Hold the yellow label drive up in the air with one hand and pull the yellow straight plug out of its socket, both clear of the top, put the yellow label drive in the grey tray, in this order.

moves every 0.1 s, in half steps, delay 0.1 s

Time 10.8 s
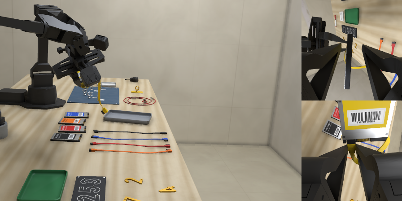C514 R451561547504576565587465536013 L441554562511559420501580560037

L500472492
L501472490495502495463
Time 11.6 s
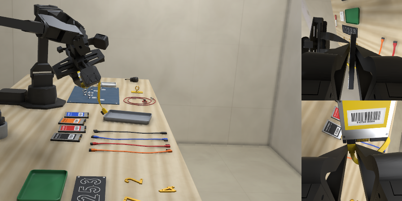C514 R451561547504576565587465536013 L441553561511559420503580560007

hold
R503470497 L498474493
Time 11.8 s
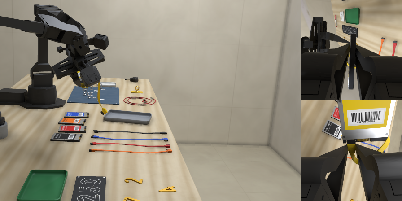C514 R451561547504576565587465536013 L441553561511559420503580560007

R506474493507504498500 L496472493
R511476488505506497500 L493468494
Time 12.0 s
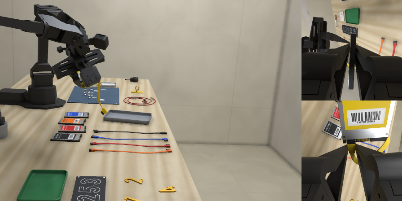C514 R451561547503576565587465536013 L441553561511559420502580560007

R519482482503508497500 L489464493493502496500
R527486474501510496500 L486458492491504496500
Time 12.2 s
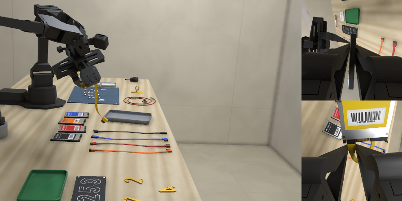C514 R451561547503576565587466535013 L441553561511560421502580560007

R535492468501512496500 L484454492
R543496462499514498500 L479450493491506496500
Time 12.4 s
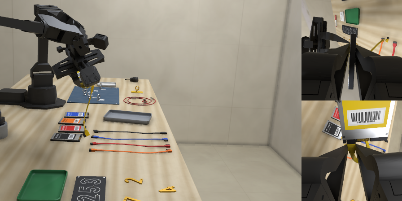C514 R451561547503576565587466535013 L441553561511559420502580560007

R553502454497516497500 L475446492489506495500
R562506446495518497500 L471440491
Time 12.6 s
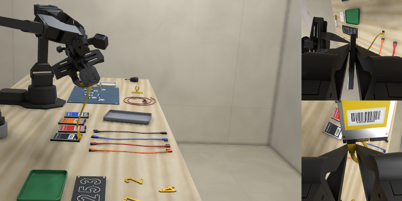C514 R451561547503576565587466535013 L441553561511559420502580560007

R569512439493520496500 L470434490
R577516433492522498500 L466430489487508495500
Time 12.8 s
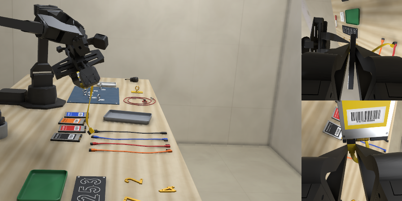C514 R453562545504577564588467534013 L441553561511559420502580560007

R566512443494520498500 L464428489
R530508473 L475432493
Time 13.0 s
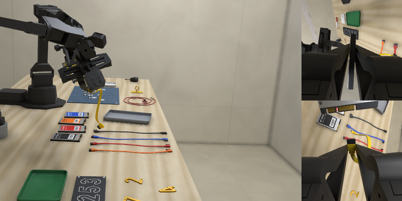C514 R460564538510578562590467528013 L437551560509559420504580559007

R511504488498504499500 L488438499487502493500
R510500492 L492440500
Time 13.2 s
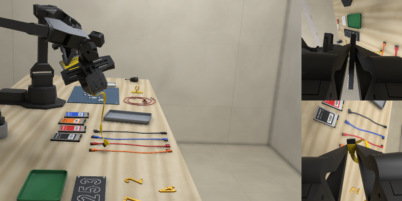C514 R461565537510579561591467527013 L437551560508559419504581559007

R508496494 L492444500
hold
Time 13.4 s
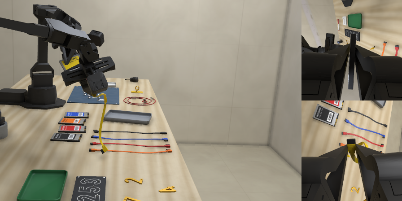C514 R461565537510579560591467527013 L436550560508558419505581559007

R505492497
hold
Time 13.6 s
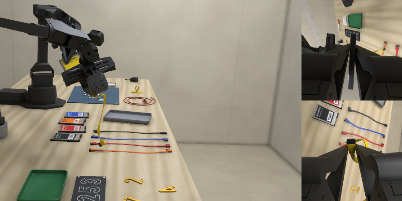C514 R462565537510579560591468527013 L436550560508558419505581559007

hold
hold
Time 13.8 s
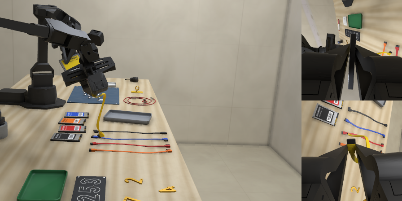C514 R462565537510579560591468527013 L436550560508558419505581559007

hold
hold
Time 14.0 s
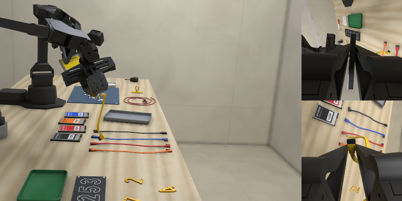C514 R462565537510579560591468527013 L436550560508558419505581559007

hold
hold
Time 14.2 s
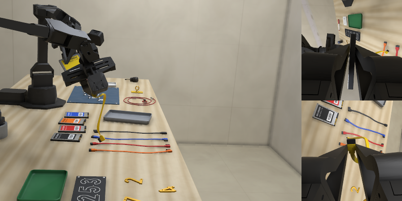C514 R462565537510579560591468527013 L436550560508558419505581559007

hold
hold
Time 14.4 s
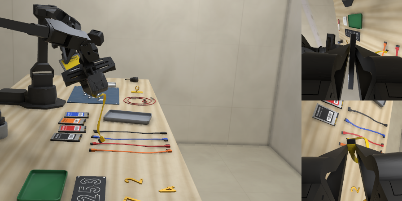C514 R462565537510579560591468527013 L436550560508558419505581559007

hold
hold
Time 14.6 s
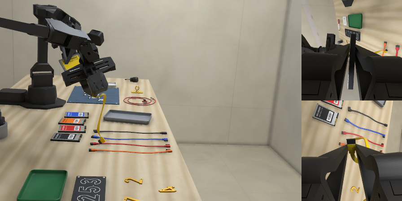C514 R462565537510579560591468527013 L436550560508558419505581559007

hold
hold
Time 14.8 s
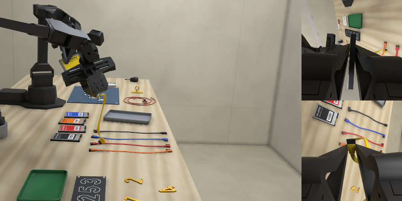C514 R462565537510579560591468527013 L436550560508558419505581559007

hold
hold
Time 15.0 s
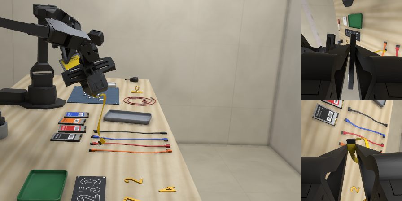C514 R462565537510579560591468527013 L436550560508558419505581558007

hold
hold
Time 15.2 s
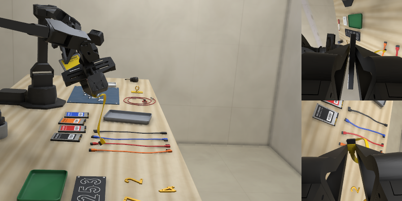C514 R462566537510579560591468527013 L436550560508558419505581558007

hold
hold
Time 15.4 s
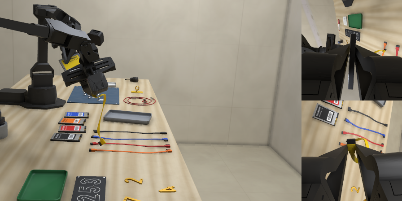C514 R462566537510579560591468527013 L436550560508558419505581558007

hold
hold
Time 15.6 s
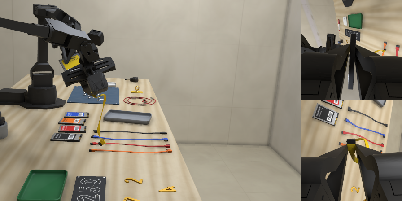C514 R462566537510579560591468527013 L436550560508558419505581558007

hold
hold
